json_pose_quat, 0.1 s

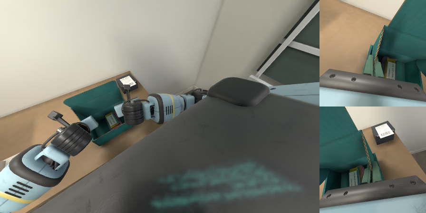R 515 -103 147, 80 -6 -59, -10 -99 -4, 3. L 515 101 148, 75 4 -66, 8 -100 3, 3. Base. Camera 126 -44 587, 48 -35 -80, -59 -81 0
{"right": {"position": [0.515, -0.103, 0.147], "rotation": [0.006, 0.890, -0.054, 0.452], "gripper": 0.003}, "left": {"position": [0.515, 0.101, 0.148], "rotation": [0.003, -0.909, -0.041, -0.414], "gripper": 0.003}, "base": [0.000, 0.000, 0.000]}

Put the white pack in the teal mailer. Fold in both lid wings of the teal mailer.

{"right": {"position": [0.509, -0.104, 0.137], "rotation": [0.009, 0.848, -0.050, 0.527]}, "left": {"position": [0.508, 0.102, 0.138], "rotation": [-0.001, -0.889, -0.042, -0.456]}}
